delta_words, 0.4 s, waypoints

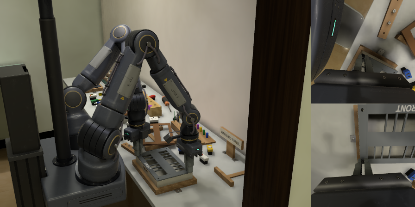R 110 752 1250, 0 100 0, -46 0 89, 7. L -90 752 1386, 1 100 0, 67 0 74, 7. Base. Camera 1576, -1 36 93, 100 2 0

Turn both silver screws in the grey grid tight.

R left 1 down 1 away 1 tipaway 0 open 15 L left 1 away 1 ccw 1 open 15 B500500500
